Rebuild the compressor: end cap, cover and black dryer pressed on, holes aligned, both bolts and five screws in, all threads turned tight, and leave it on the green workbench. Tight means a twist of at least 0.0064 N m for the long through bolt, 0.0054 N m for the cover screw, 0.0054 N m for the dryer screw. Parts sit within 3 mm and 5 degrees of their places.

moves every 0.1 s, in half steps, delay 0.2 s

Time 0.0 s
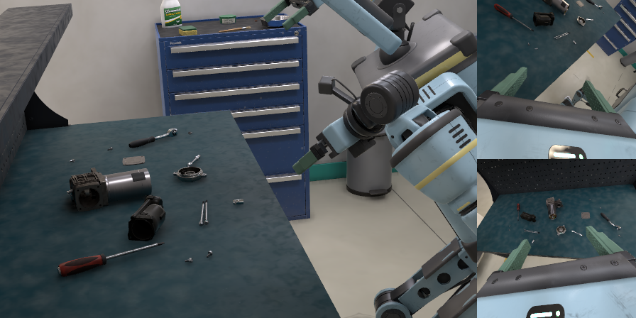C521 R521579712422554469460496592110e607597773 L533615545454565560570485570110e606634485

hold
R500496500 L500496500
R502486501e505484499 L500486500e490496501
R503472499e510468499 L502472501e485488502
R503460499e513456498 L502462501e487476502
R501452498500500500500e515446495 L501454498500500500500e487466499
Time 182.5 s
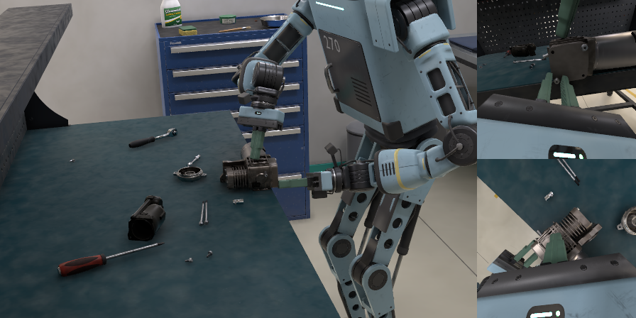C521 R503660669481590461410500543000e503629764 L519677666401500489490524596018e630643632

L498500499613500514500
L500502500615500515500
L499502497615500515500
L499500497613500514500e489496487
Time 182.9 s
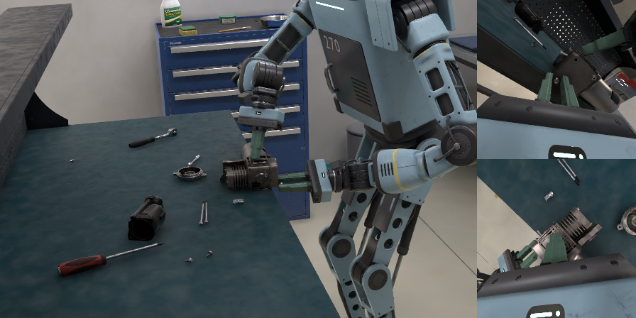C521 R503660669481590461410500543000e503629764 L519677666401500490492433574018e628643630

L498500499613500514500
L498502499615500515500
L498502499615500515500
L498500499613500514500
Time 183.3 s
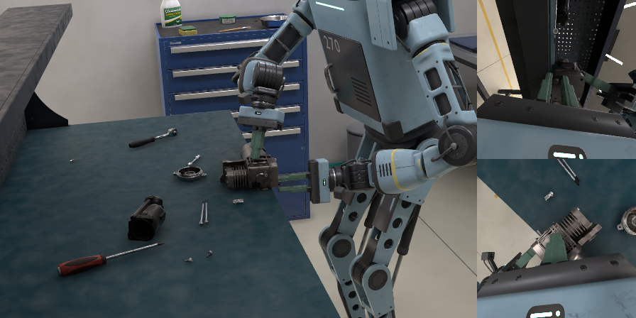C521 R503660669481590461410500543000e503629764 L519677666401500490500400496018e626642628

L498500499613500514500
L498500499615500515500
L498502499615500515500e491498492
L498502499615500515500
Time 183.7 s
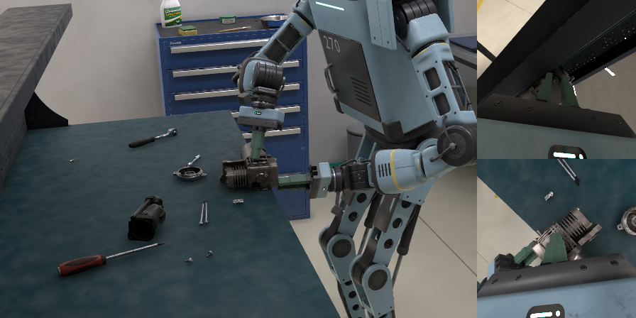C521 R503660669481590461410500543000e503629764 L519677666401500489508439422018e625642627

L499502497613500514500
L498500499606500514500
L498500499567500509500
hold
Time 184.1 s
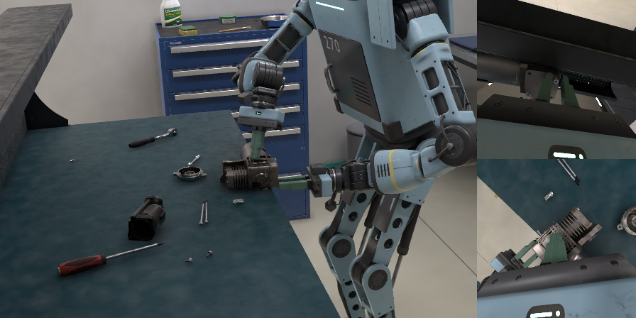C521 R503660669481590461410500543000e503629764 L519677666401500489511509401018e624641626

hold
hold
L500500500452500495482
L499500502405500487500e500500500
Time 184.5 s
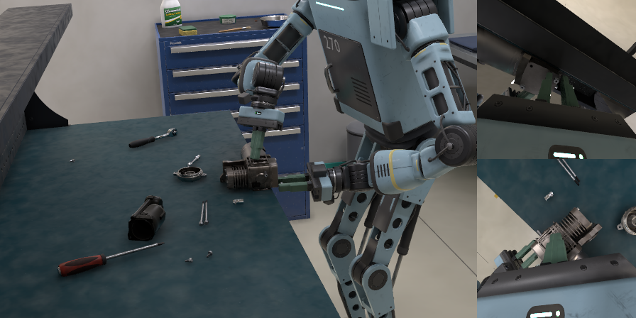C521 R503660669481590461410500543000e503629764 L519677666401500489510528405018e624641626

L499502502388500484500
L498502499386500483500
L498502499385500485500
L499502497387500486500
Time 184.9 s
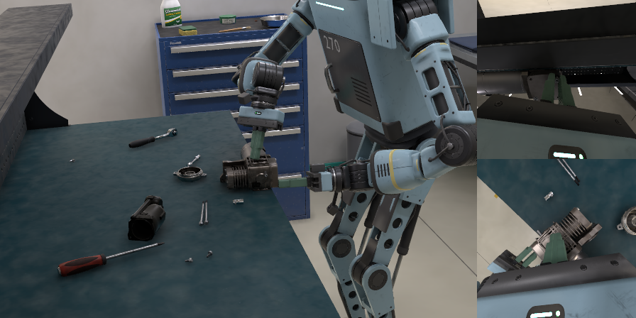C521 R503660669481590461410500543000e503629764 L519677666401500490509451413009e625642627

L499502497387500486500
L499502497385498485500
L499500497385498485500
L499500497387500486500e503500502
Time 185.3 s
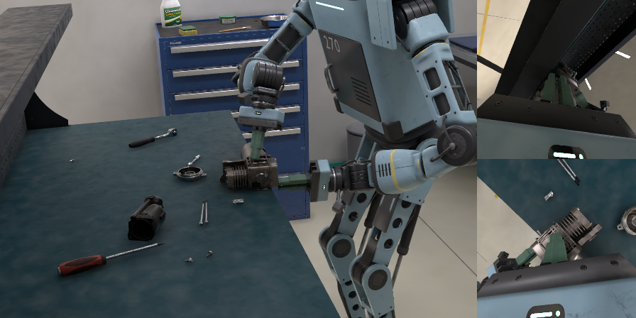C521 R503660669481590461410500543000e503629764 L519677667400500490503404471009e626642628

L499500497387500486500
L499498497386498488500
L499498497386498488500
L499498497386500488500
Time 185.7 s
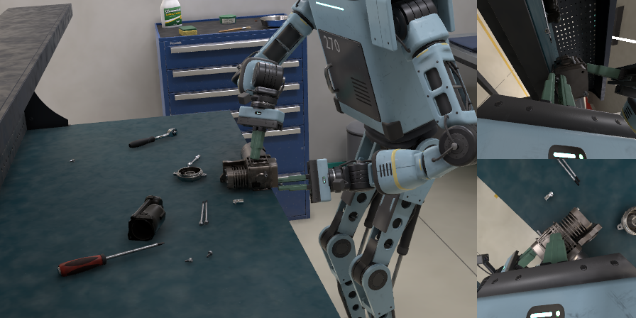C521 R503660669481590461410500543000e503629764 L519677667400500490494416554009e627642629

L499498497387500486500
L501496498387500486500e507500504
L501496498386500488500
L500496500386500488500
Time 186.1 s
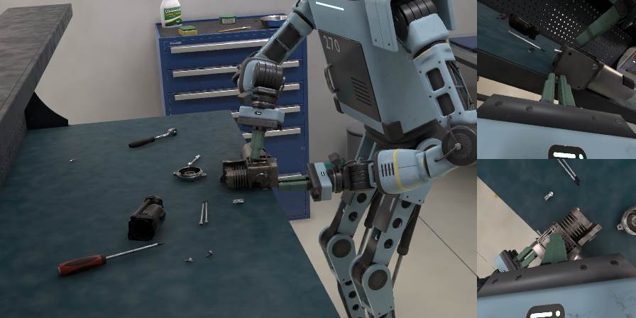C521 R503660669481590461410500543000e503629764 L519677666401501490490487599009e629643631

L500496500386500488500
L500496500386502488500
L500498500385502485500
L501498503402500488510
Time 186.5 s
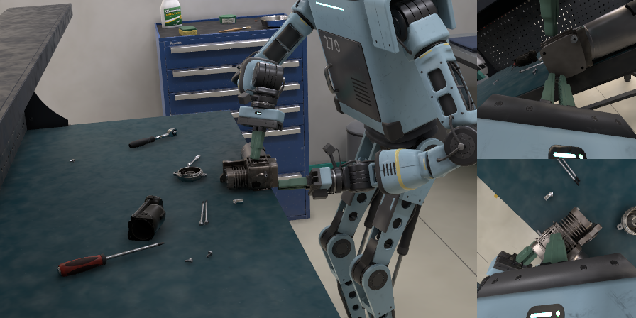C521 R503660669481590461410500543000e503629764 L519677666401500490493575565009e631644634

L501498503482500499509
L499500502568502508500
L499504497607502512500e486494477
L499502497615500515500
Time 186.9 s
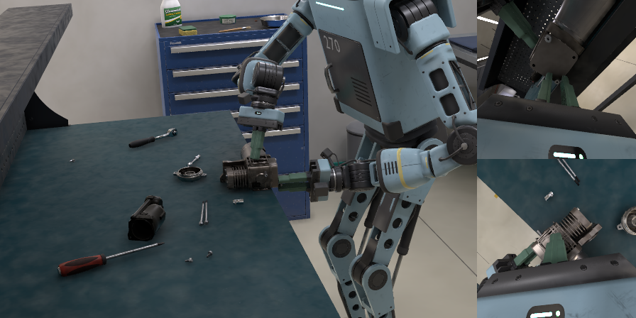C521 R503660669481590461410500543000e503629764 L519676667400500490495585553018e632644635

L500502500613500514500
L498502499613500514500
L498502499615500515500
L498502499616500513500
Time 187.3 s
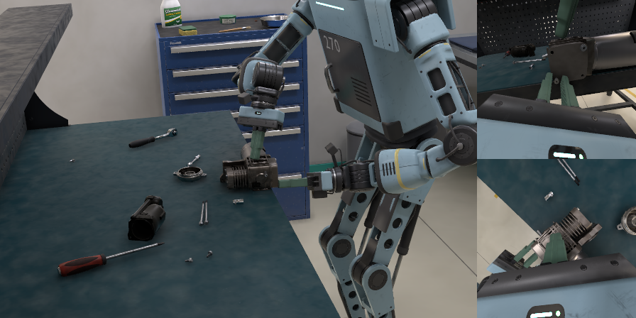C521 R503660669481590461410500543000e503629764 L519677666400500490490514598018e630643632

L498500499614500512500
L498500499613500514500e489496487
L498502499613500514500
L498502499615500515500
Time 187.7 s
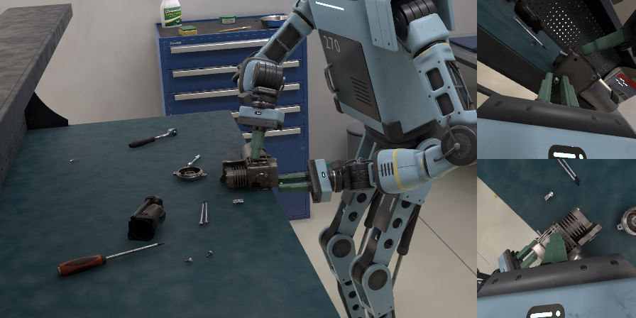C521 R503660669481590461410500543000e503629764 L519677666401500490493433574018e628642629

L500500500615500515500
L498500499613500514500
L498500499613500514500
L499500497615500515500
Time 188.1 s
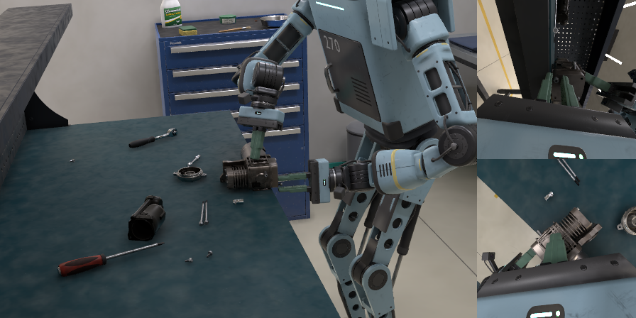C521 R503660669481590461410500543000e503629764 L519677666401500490500400507018e626642628

L499502497615500515500
L498502499613502514500e490496489
L498502499613502514500
L498500499615500515500
